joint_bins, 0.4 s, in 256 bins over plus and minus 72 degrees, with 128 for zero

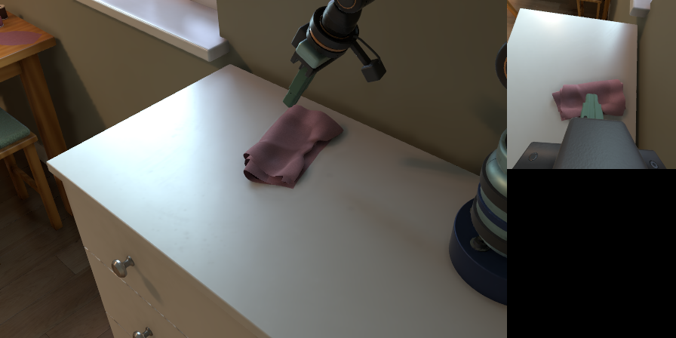R joints 43 6 139 6 0, 289 -266 1057, 35 -32 -88, -68 -74 0, 0. Camera 334 549 1573, 2 -78 -63, -100 1 -5

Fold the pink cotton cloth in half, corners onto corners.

128 128 128 128 128 127
